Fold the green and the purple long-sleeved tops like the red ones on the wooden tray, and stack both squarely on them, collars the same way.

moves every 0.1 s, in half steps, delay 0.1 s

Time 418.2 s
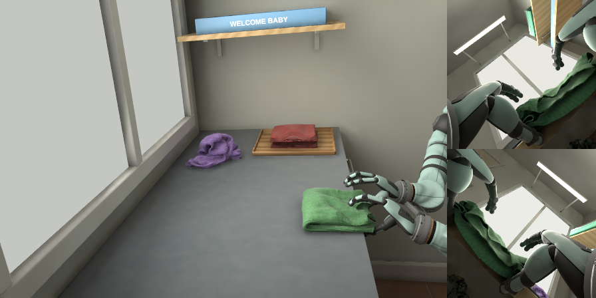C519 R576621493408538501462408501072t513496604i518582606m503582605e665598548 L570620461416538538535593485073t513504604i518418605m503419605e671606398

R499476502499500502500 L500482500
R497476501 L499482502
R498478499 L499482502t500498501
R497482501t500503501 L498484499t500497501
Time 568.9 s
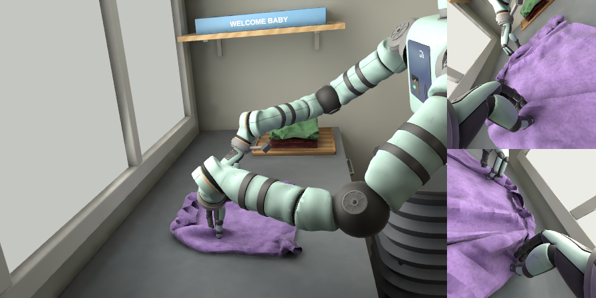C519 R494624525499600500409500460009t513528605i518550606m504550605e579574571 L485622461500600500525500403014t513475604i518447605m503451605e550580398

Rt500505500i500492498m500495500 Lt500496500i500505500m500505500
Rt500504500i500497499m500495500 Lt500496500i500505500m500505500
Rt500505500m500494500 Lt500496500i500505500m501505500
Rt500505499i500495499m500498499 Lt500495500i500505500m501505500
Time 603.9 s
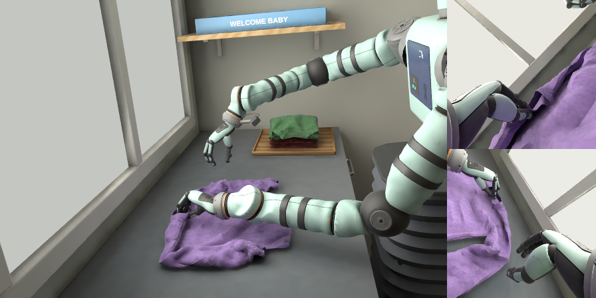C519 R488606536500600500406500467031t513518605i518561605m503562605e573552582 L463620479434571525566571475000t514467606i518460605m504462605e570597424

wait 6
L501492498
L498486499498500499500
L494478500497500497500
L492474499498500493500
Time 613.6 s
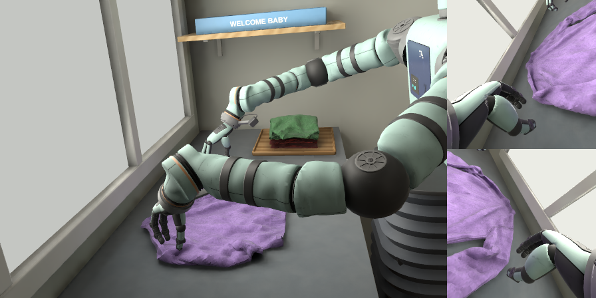C519 R486606535499600500405499468031t513518605i518561605m503562605e572552580 L465605426499600501570501429033t513483604i518437605m503438605e546558375

R470510478498500506500 L481512538505494504500
R472512479498502506500 L484516537505494504500
R476514480 L487518534502494505500
R479516483500502504500 L489520530
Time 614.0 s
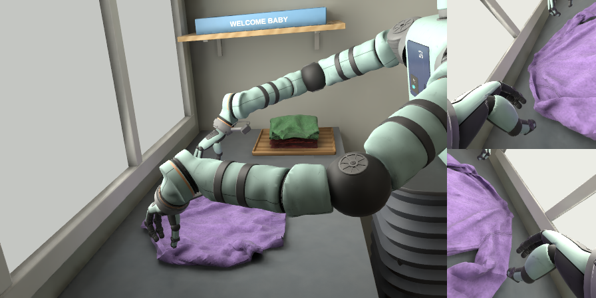C519 R479609530496600498405495469031t513518605i518561605m503562605e568555574 L460609434497600504573505432033t513483604i518437605m503437605e543560382

R482518485500502504500 L489520524501496503500
R483520487499504504500 L490522520501494503500
R487524489499504502500 L494526517
R491528490 L495530513500496500500
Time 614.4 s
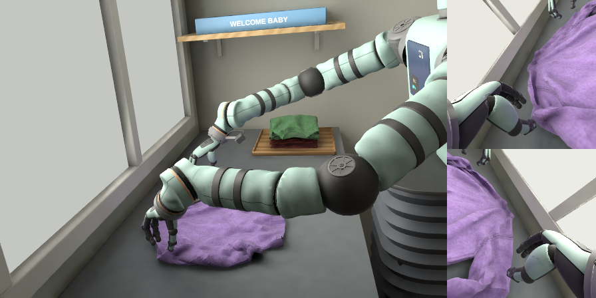C519 R474614527493600498405493471031t513518605i518561605m503562605e565557567 L457614439495600504575507435033t513483604i518437605m503437605e542563388

R492532493500504500500 L496532509500494500500
R494534493 L500532506
R498526495501504503500 L500526504499498502500
R501516498 L501516503
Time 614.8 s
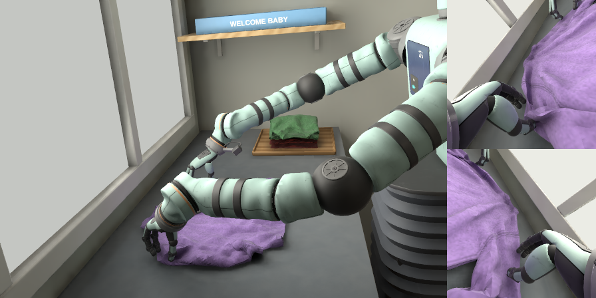C519 R472622525494600498404493473031t513518605i518561605m503562605e563561561 L456622441495600504577507437033t513483604i518437605m503437605e541566393

R504506501
L504500500t500500501
Rt500499500
L502500501
Rt499498500 Lt501502500
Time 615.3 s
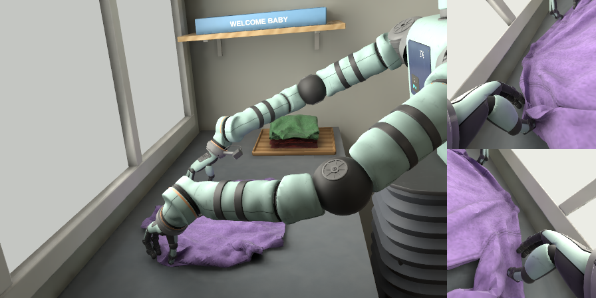C519 R472623525493600498404493474031t513518604i518561605m503562605e563562559 L456623441494600504577507437033t512483605i518437605m503437605e541567395

Rt499502500i500497500m500498500 Lt501498500i500503500m500503500
Rt500504500i500495500m500495500 Lt501495500i500505500m500505500
Ri500495500
Rt500505500i500495500m500495500 Li500505500m500505500
Rt500505500i500495500m500495500 Lt501495500i500505500m500505500
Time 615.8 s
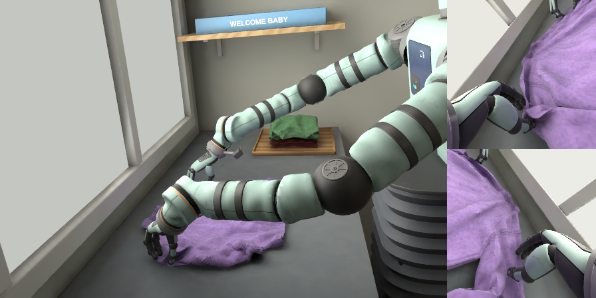C519 R472623525493600498404493474025t513519605i518557605m503558605e563562559 L456623441495600504577507437027t512482605i518442605m503442605e541567395

Rt500505500i500495500m500495500 Lt501494500i500505500m500505500
Rt500506500i500495500m500495500 Li500505500m500505500
Rt500506500i500495500m500495500 Lt501498499i500505500m500505500
Rt500507500i500495500m500495500 Li500505500m500505500
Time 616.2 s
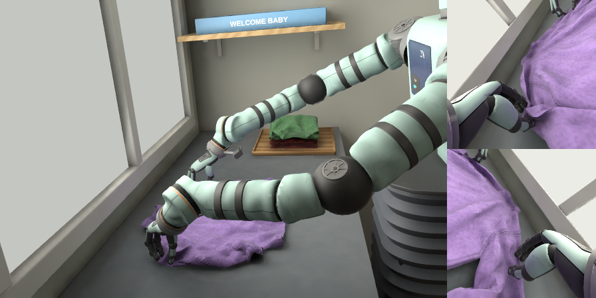C519 R472623525493600498404493474017t513522605i518551605m503552605e563562559 L456623441495600504577507437020t512480605i518447605m503448605e541567395

Rt500508499i500494500m500495500 Li500506500m500505500
Rt500508499i500494500m500495500 Li500506500m500505500
Rt500508499i500494499m500495500 Lt501499500i500506500m500505500
Ri500493499m500495500 Li500506499m500505500
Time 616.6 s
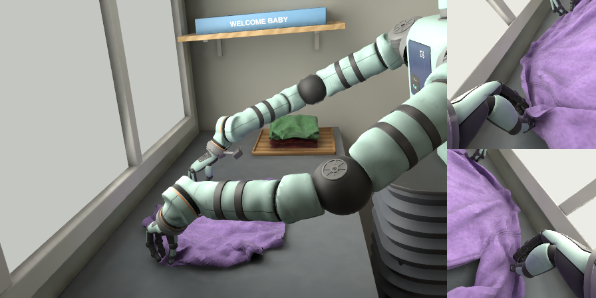C519 R472624525493600498404493474005t513528605i518545606m503547605e563562559 L456624441495600504577507437015t512481604i518453606m503454605e541567395

Rt500506500m500494500 Li500507499m500505500
Rt500506500i500496499m500494500 Li500506498m500506500
Rt500503499i499499500m500498499
Rt501512496i499494498m500496498 Lt501490499i499503499m500502499
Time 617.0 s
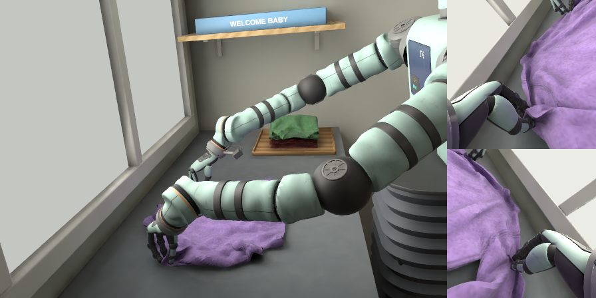C519 R472623525493600498404492474000t512531606i518541605m503541606e563562559 L456624441495600504577507437009t512481604i518460605m503460606e541567395

Rt502521492i498488495m501493496 Lt502482496i498507497m501504497
Rt503525490i498485493m501492496 Lt503475493i498511495m501506496
R503500499
Li499511495
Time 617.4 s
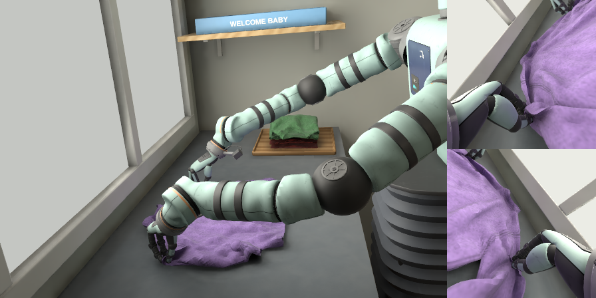C519 R472624525493600498404492474000t512533605i518539605m505540605e563562559 L456624441495600504577507437000t513474604i517462604m505462604e541567395

Lt502481493i499512494m499506497
Lt502480493i498512494m499507497
hold
hold
Lt502479493
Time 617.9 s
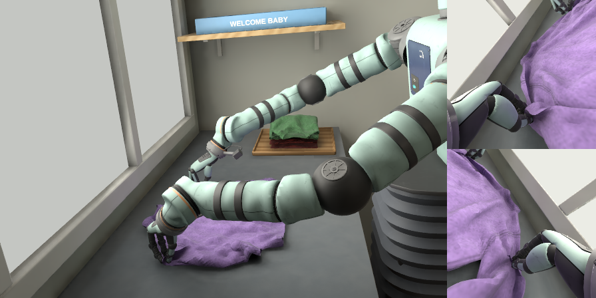C519 R472624525493600499404492474000t512533605i518540605m505541606e563562559 L456624441494600504577507437000t513474604i518463604m504463605e541567395

hold
hold
hold
Lt502478492
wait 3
R503494499
R501486496
R500480494
R502474494
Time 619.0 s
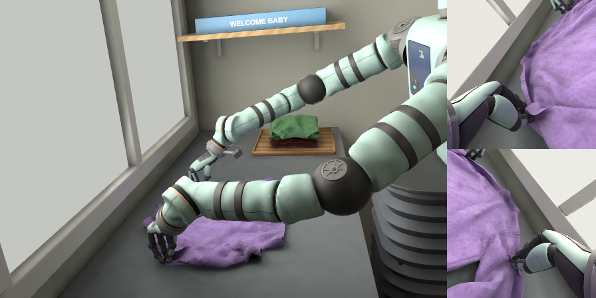C519 R472623524493600499404493474000t512533605i518539605m505541606e563561559 L456624441495600504577507437000t513474604i518462604m504463605e541567395

R502472494499500502500
R502474494
R502478494
R502482494
